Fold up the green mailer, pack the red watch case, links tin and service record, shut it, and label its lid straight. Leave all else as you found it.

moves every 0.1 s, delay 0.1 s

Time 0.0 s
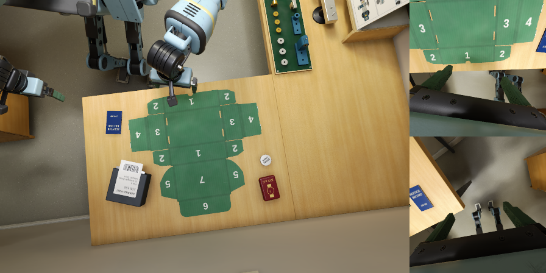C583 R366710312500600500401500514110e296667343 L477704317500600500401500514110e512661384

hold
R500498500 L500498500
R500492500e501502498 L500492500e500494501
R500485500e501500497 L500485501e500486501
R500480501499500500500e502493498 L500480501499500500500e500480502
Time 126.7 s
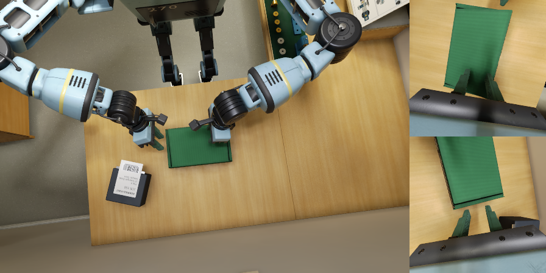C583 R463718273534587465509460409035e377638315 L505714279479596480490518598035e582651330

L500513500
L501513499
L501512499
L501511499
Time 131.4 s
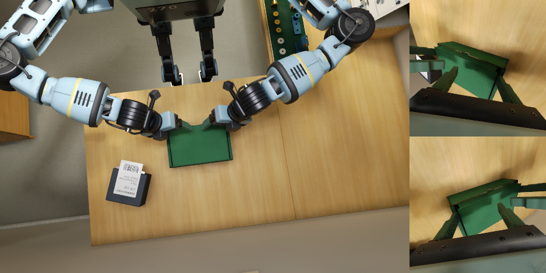C583 R479713282546588492588456518087e384642310 L509714285457588480590544504086e596659340

R504499500 L496498499
R504498500 L496497500
R504496500 L496496500
R503496500 L496496499
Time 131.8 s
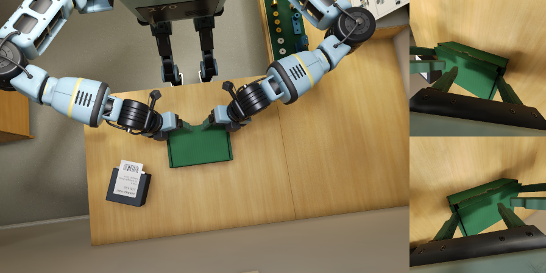C583 R479713281546589492588456518087e384641310 L509713285458589480590544504086e595659339

R503497500 L496497499
hold
hold
R494498498496499495503 L507497500495501504503
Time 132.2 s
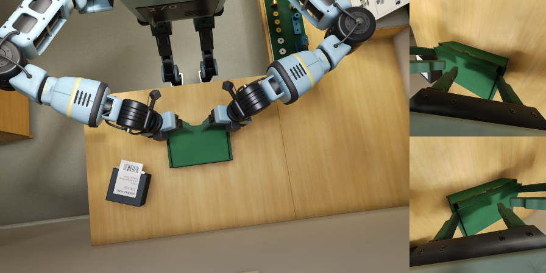C583 R479712281546589492588456518087e384641311 L509713285458589481590544504086e595658339

R485498495492498491500 L517496500490502506500
R484502493490498489500 L517500497487502508500
R490505492488498489500 L511505494486503508500
R496508491487497489500 L507508492485503508500
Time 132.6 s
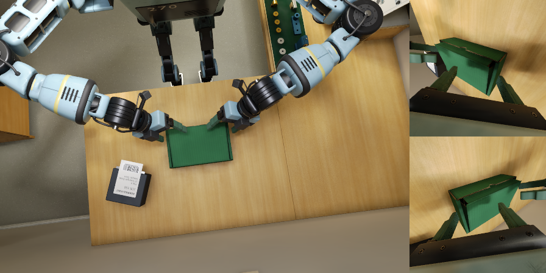C583 R474713278558579481580447528090e373646315 L515713283448579468585553493089e604663348

R499509492488496489500 L504509492485503508500
R501509496488496489500 L500509495485504507500
R503507499489496490500 L497507499487504506500
R507504502493498494500e498512500 L493503500492502504500
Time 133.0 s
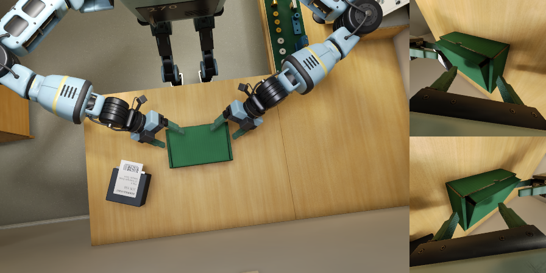C583 R474716276571565473569442542090e367654317 L515717281438565456578558476089e608670354

R510501502e504505497 L490501499e498501496
R508500501e504502497 L492500499
R505499500500499499500e503502498
Re503501498
